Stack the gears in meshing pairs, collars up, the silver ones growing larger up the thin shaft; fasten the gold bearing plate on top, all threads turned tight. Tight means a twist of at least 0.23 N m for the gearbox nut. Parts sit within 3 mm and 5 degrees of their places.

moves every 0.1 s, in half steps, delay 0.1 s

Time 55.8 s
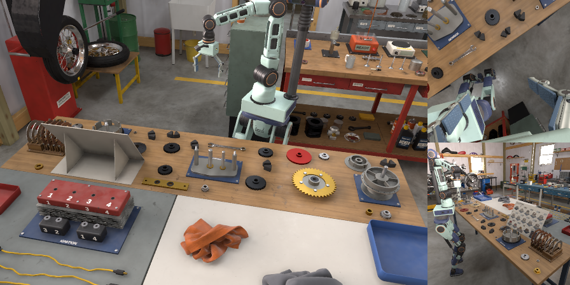C535 R496692690499600500412499548138e582604700

hold
R503504488
R509508468
R508508465
R505504482
Re500500488
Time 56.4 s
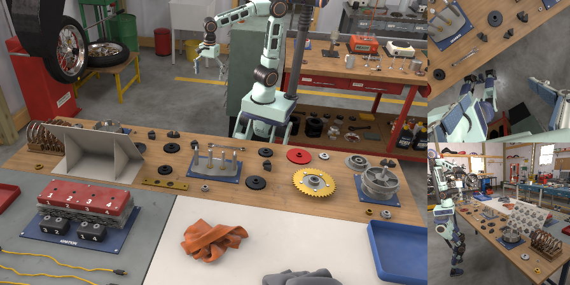C535 R497694685499600500412499548138e582604700

R501502498500500500460
R509510468500500500460
R518518428500500500460e498498489
R526524405501500498460e495498485
R530528403499500497460
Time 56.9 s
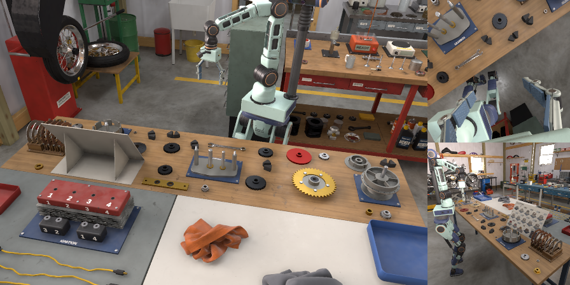C535 R501697672500600501412499548105e582603697

R532528404498500499460
R534526403497500501460
R534526403
R533526405500500500500
R536526404
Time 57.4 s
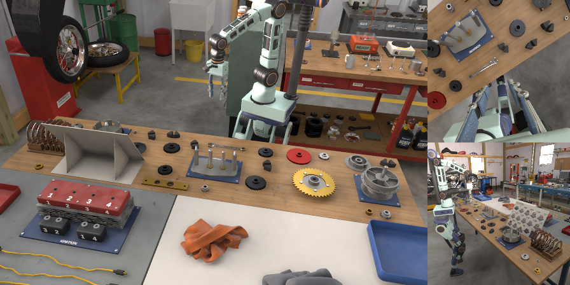C535 R510705645500600501412500548051e577603693

R538526405
R539526406
R539526406
R542526406
R544526410
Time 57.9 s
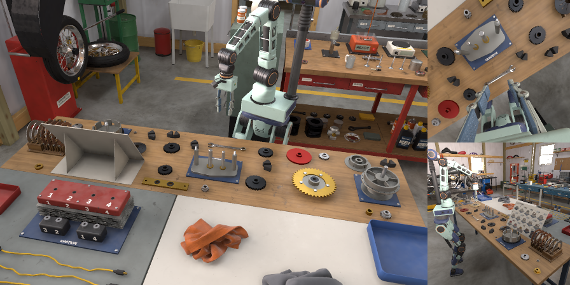C535 R521712619500600501412500548051e568605683

R546526408
R546526408
R549526410
R551528411
R552530412
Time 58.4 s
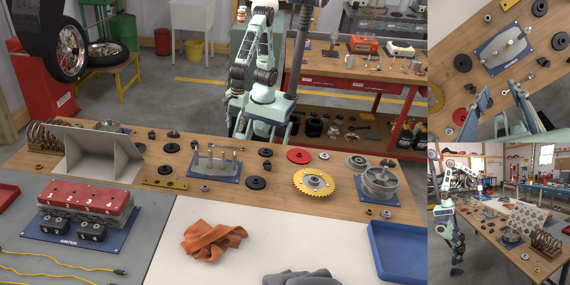C535 R535719594501600501412500548051e560609667

R551532414499500502500
R552534417
R553538418
R552546420497498501500
R551554426
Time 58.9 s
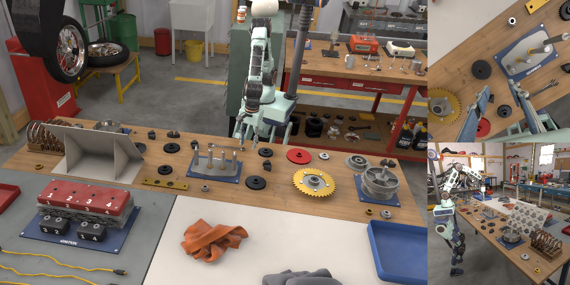C535 R549730571500600501412499548051e558618648

R546566437
R537578447
R521572468
R508558488
R501534498
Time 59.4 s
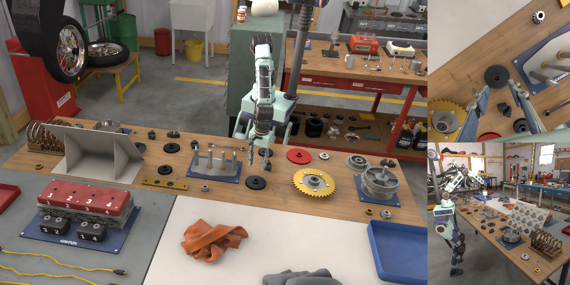C535 R558747559500600501412499548051e559629634

hold
hold
hold
hold
R503518499
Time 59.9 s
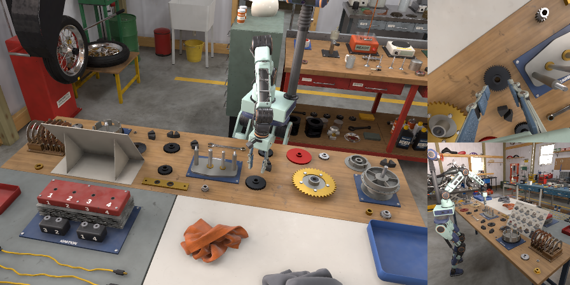C535 R558750559500600500412500548051e559630632

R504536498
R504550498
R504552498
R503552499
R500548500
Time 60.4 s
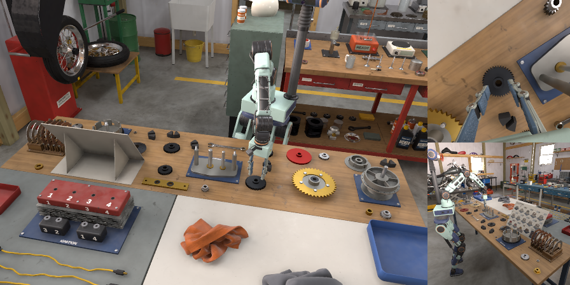C535 R559761559500600500412500548051e558635628

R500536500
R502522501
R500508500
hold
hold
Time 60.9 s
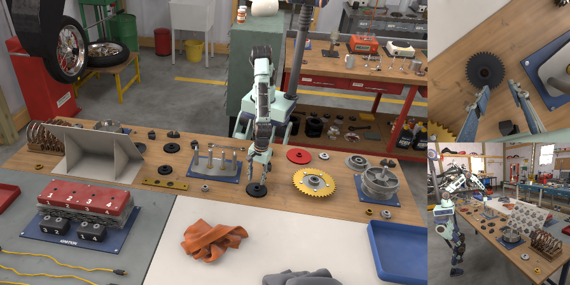C535 R559768559500600500412500548051e558639625

hold
R500478500
R501454496
R499442473
R498446448500500500500
R499466440
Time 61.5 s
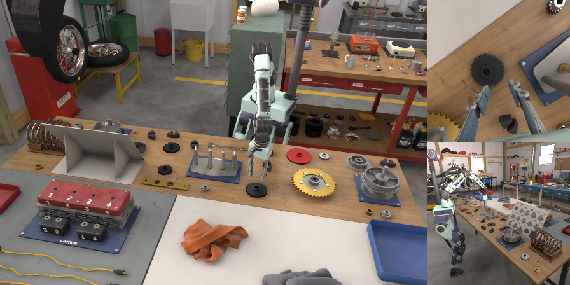C535 R559759557500600500412500548051e559636627

R501490448
R499502468
hold
hold
hold
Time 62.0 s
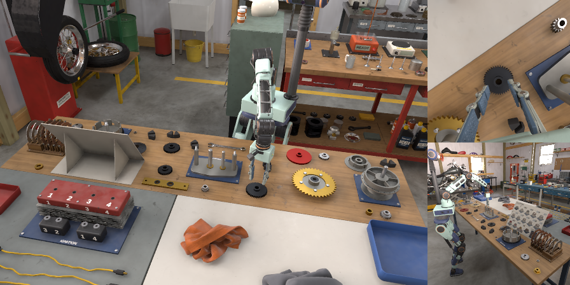C535 R558755546500600500412500548051e559641623

hold
hold
R502518501
R503538499
R503550499
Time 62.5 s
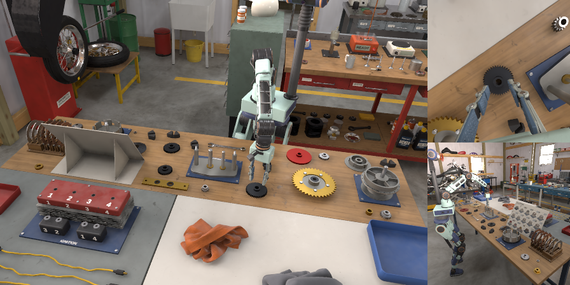C535 R559759546500600500412500548051e559643621

R500548500
R499536502
R500522500
hold
R500504500
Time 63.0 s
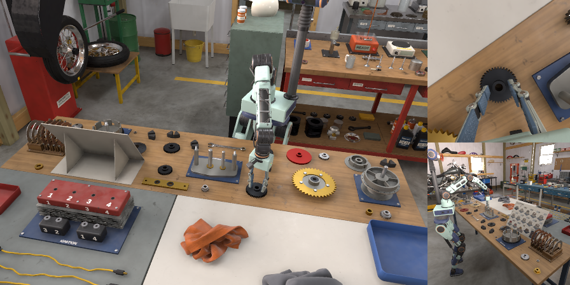C535 R559768546500600500412500548051e559647619

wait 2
R500498500500500500460
R500498500500500500460
R500500500500500500460
R500500500500500500460
R500500500500500500467
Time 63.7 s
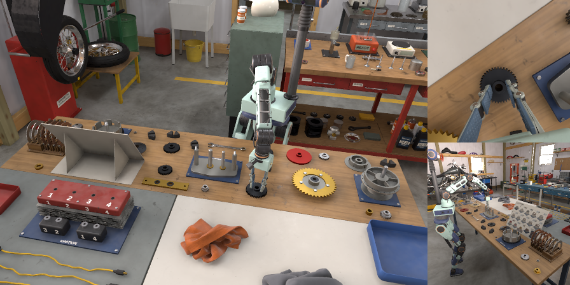C535 R559768546500600500412500548033e559647619

hold
R500498500
R500480500
R500458500
R497426501499506502500
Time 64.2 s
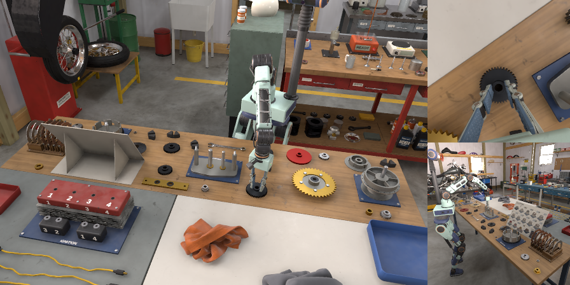C535 R559766546500600500412500548032e559645620

R493402503499510502500
R483396511500514500500
R472402520500518500500
R457412529500520500500
R448422536500520500500
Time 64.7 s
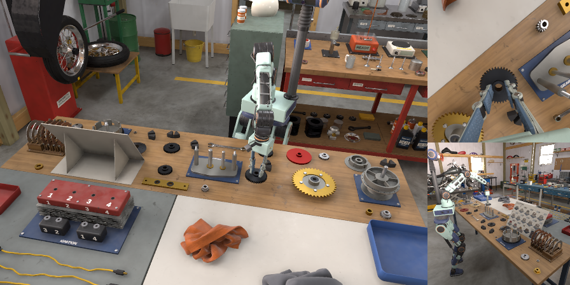C535 R555744549499600500418500557032e560635628

R436438544500520500500
R428450549500522500500
R422462554500522500500
R422474554500520500500
R419484555502520501500
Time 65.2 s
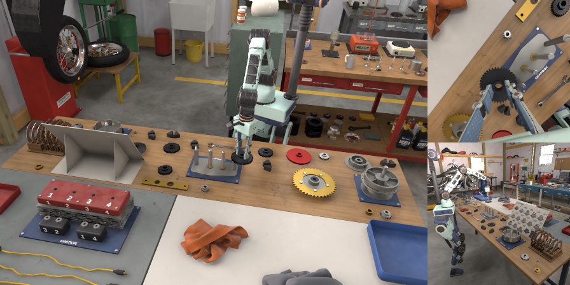C535 R535728562500600499432500573032e555623642

R419488555502520501500
R418494556502520501500
R419496555500518500500
R421504556500516500500
R427512550499512502500e470500521
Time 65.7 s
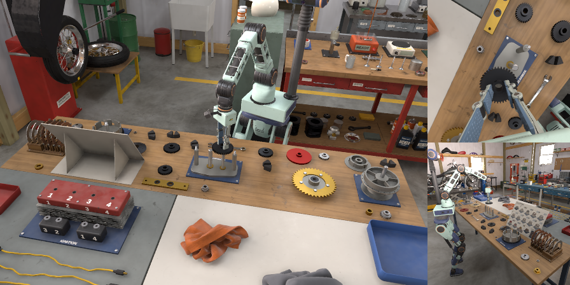C535 R515727576500600500445500584032e550621648

R448522536501506503500
R474528519502502501500
R492516505
hold
R502494501
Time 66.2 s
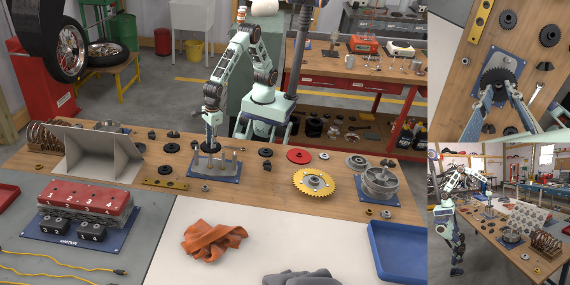C535 R503733584500600500450499587032e544622650

hold
hold
hold
R500496500
R500500500500498500500
R499504497498496499500
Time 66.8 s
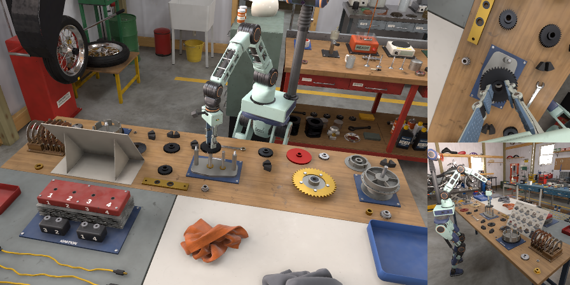C535 R503733584499600500450499586032e544622650

R500504500498496499500
R500504500
R502504501
R502504501
R499504502
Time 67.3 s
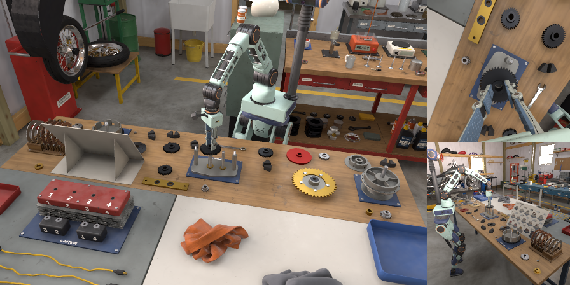C535 R503736583500600500448500585032e543623650

R500504500
hold
hold
hold
hold
R500522500
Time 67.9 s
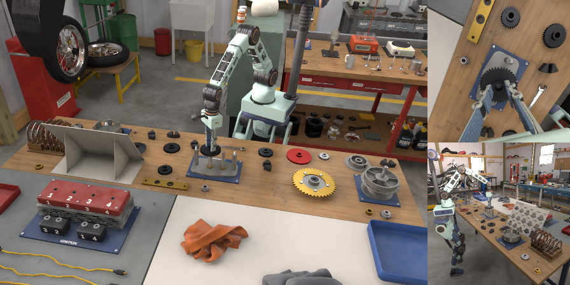C535 R503737584500600500448500585032e543623649

R500552500
R502566501501500498500
R502562501
R503560499
R501560498
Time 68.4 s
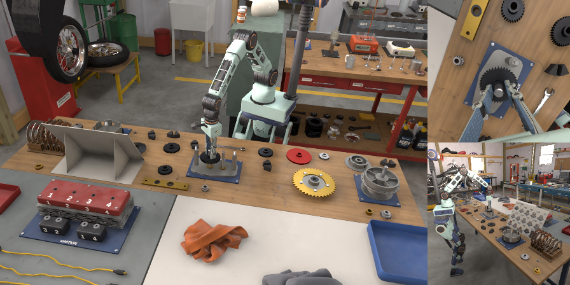C535 R503751584500600500448500585032e539628644

R502540501
R502520501
R502504501
hold
hold
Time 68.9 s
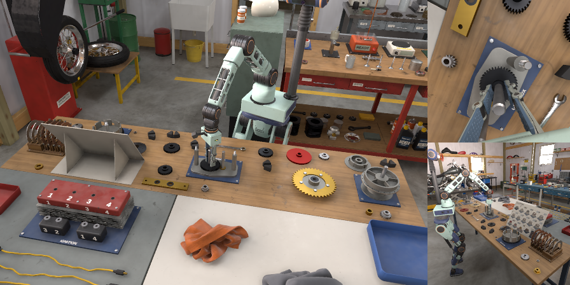C535 R503761584500600500448500585032e537633641

R500500500500500500516
hold
hold
hold
hold
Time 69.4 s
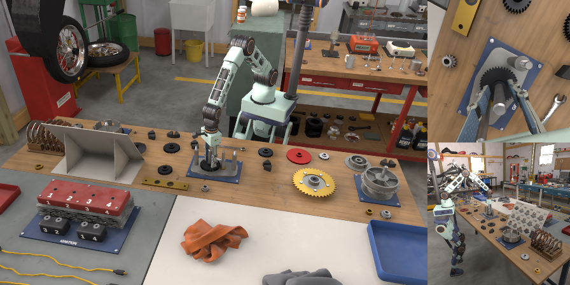C535 R503761583500600500448500585048e537633640

R500476500
R500450500
R500424500
R501408498
R500398493500500500500
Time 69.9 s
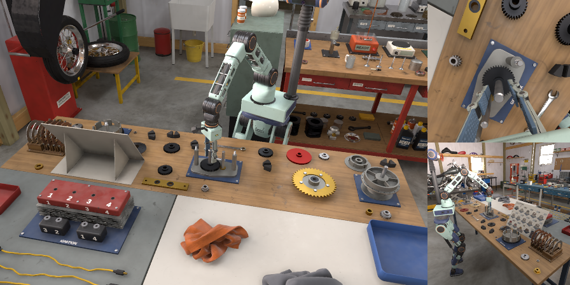C535 R503749583500600500448500585049e541627646

R498402482500500500493
R493434448
R487468413
R485500395
R484518392
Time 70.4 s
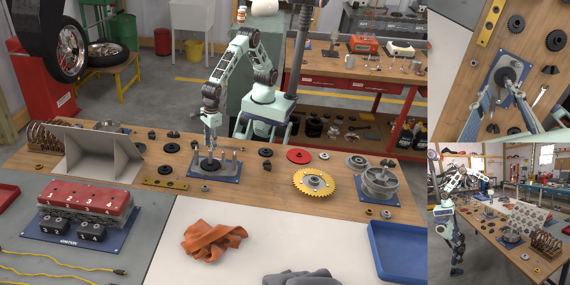C535 R501730573500600500448500585042e542627644

R486536400
R488556409
R490578431
R492590454
R496580476
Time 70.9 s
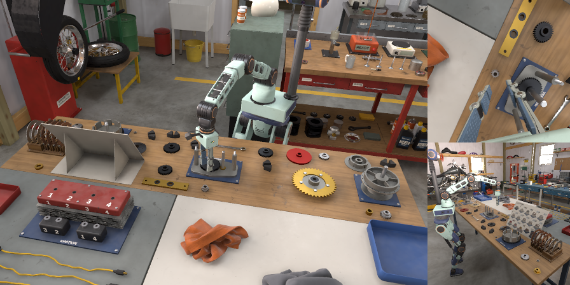C535 R498742548501600501448500585042e537653624

R498562492
R498532499
R498510499
hold
R500500500
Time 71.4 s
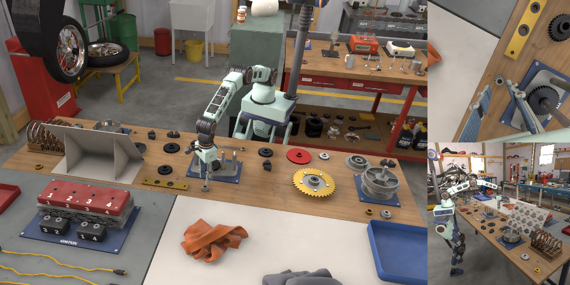C535 R497755545500600500448500586042e536661621

hold
hold
R501520503
R499538504
R499550504
R499548502
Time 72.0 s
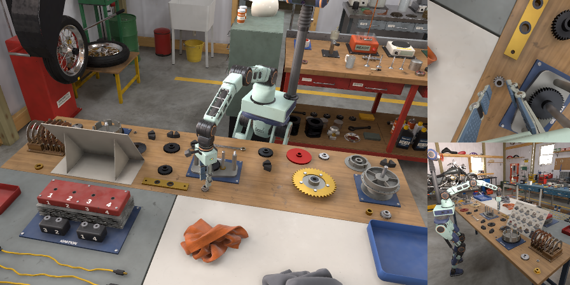C535 R497762546500600500448500586042e535663620

R500536500
R500524500499500502500
hold
R500502500
hold
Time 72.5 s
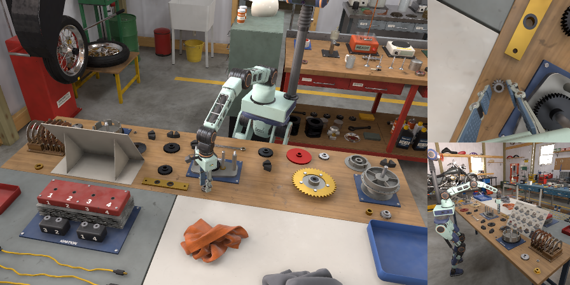C535 R497768546500600499448500586042e535666619

hold
R500500500500500500460
R500500500500500500460
R500500500500500500461
hold
hold
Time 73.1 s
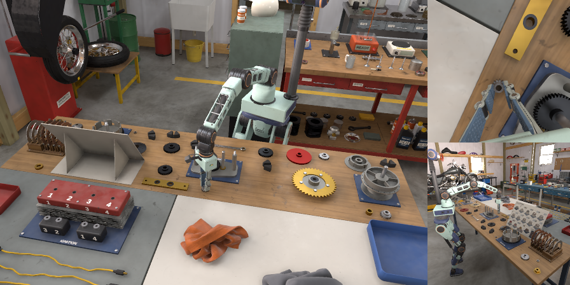C535 R497768546500600499448500586025e535666619

hold
R500490500
R500474500
R502448501502498501500
R502428504503496499500
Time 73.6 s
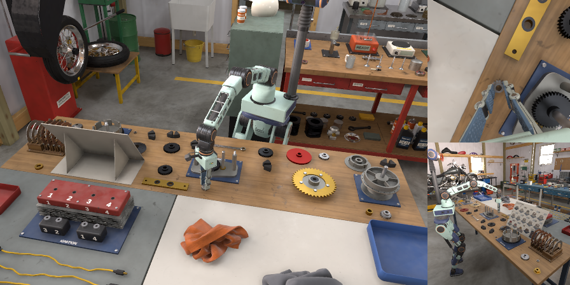C535 R497764546500600500448500585024e535664620

R504410505501494498500
R507406514501492498500
R515408524500490500500
R522414536500488500500e512424541
R529422550501488498500e515418550
